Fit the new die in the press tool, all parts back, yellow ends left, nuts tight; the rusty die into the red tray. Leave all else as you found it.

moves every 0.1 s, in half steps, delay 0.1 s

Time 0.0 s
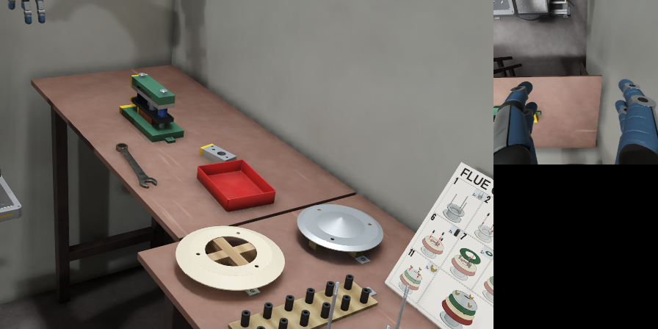C527 R362634728500600500445500584126t518426647i518574647m482574647r482426647e360554635

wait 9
R502502497500502500500
R513508487500508500500t500504500i500496500m500496500r500504500
R528514472500516500500t500507500i500493500m500493500r500507500
R544524457500524500500t500510500i500490500m500490500r500510500
R556532445500532500500t500510500i500490500m500490500r500510500
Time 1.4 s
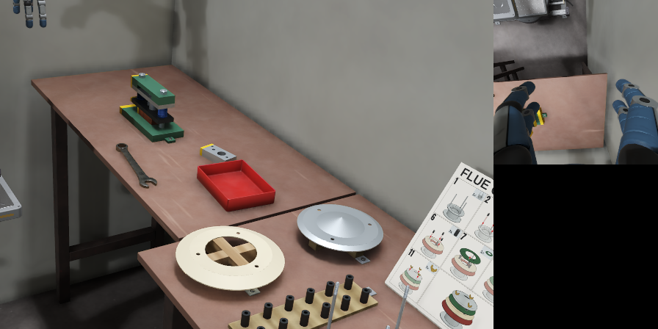C527 R366636724500600500453500588120t518432647i518568647m482568647r482432647e361553633

R562538439500536500500t500509500i500490500m500490500r500510500
R563538437500538500500t500507500i500490500m500490500r500510500
R564538436500538500500t500505500i500489500m500489500r500511500
R564538436498538499500t500505500i500489500m500489500r500511500
R564536436498538499500t500506500i500489499m500489499r500511499
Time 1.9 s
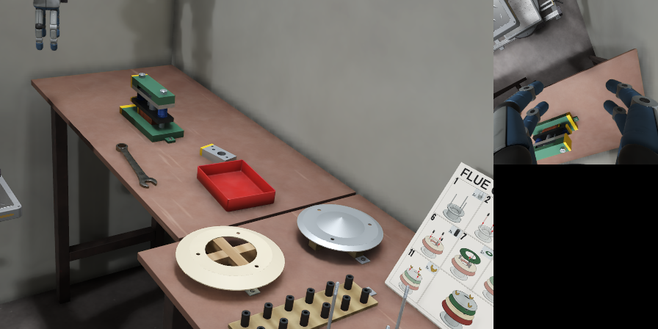C527 R383646707500600501486499599092t518444647i518552647m482552647r482448647e364550622

R564538436498538499500t500507500i500489494m500489494r500511494
R564538436501536498500t500508499i500489489m500489489r500511489
R566538437499536497500t500508497i500489486m500489486r500511486
R564536436498538499500t500509494i500490489m500490489r500510489
R563538437500538500500t500509491i500496494m500496494r500503494
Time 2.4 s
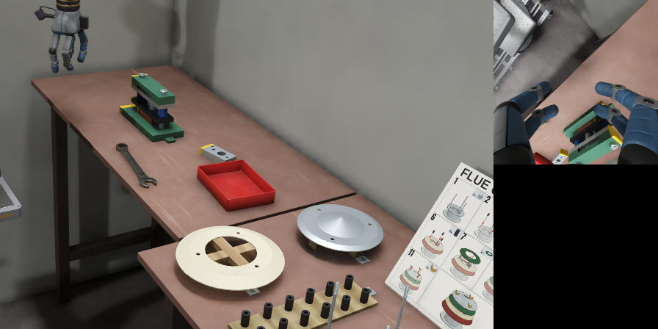C527 R401657689500600500521500598062t518456645i518534635m482534635r482467635e367548614

R564538436500538500500t500510488i500497498m500497498r500503498
R564540436498538499500t500510489i500498499m500498499r500502499
R564540436498536499500t500508496i500496498m500496498r500504498
R563538437498536499500t500506503i500485494m500485494r500515494
R563536437499538497500t500495503i500499500m500499500r500501500
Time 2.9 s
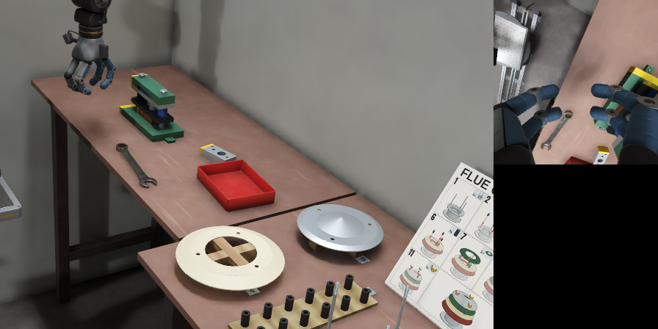C527 R419668672500600500554500584041t518471632i518528630m482528630r482472630e372548612

R564538436499538497500t500498497i500503502m500503502r500497502
R566538437498538499500t500500495
R563538437498538499500t500503497i500498499m500498499r500502499
R560536438500536500500t500508498i500486494m500486494r500515494
R556536445500532500500t500499500i500501500m500501500r500499500
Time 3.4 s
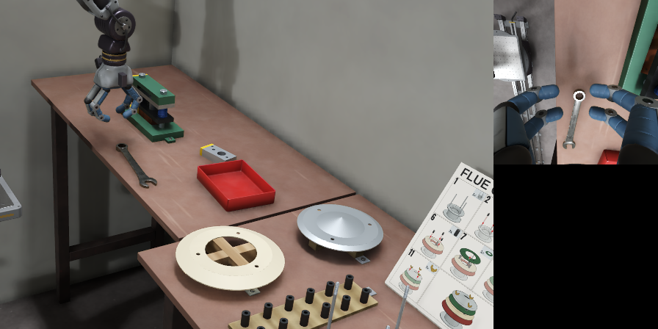C527 R435677656500600500579500562040t518471631i518527630m482527630r482473630e382550613

R541534462499522497500t500501500i500505502m500505502r500495502
R522528478499512497500t500498500i500509503m500509503r500491503
R508518491498506499500
Rt500499500
hold
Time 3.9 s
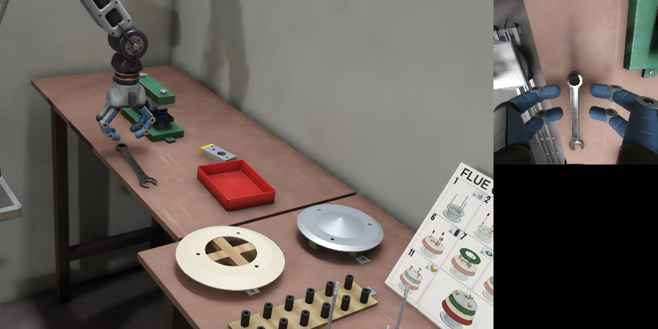C527 R444685647500600500589500546039t518472630i518527630m482527630r482473630e390553614

hold
R499516497
R498532496500502500500
R498544496
R499544497
